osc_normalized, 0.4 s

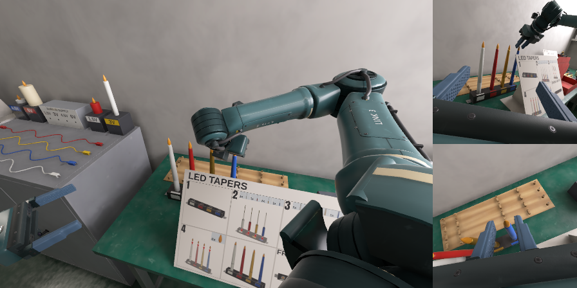R 403 -372 293, 28 -64 -72, -91 -41 1, 32. L 512 41 260, -5 -100 7, -100 5 -5, 110. Base. Head -39 34. Camera 98 -56 613, 64 -52 -56, -63 -78 0

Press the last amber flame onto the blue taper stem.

[-0.100, 0.199, 0.319, 0.269, 0.113, 0.003, 0.08, 0.000, 0.000, 0.000, 0.000, 0.000, 0.000, -1.00, 0.000, 0.000, 0.000, 0.000, 0.000]
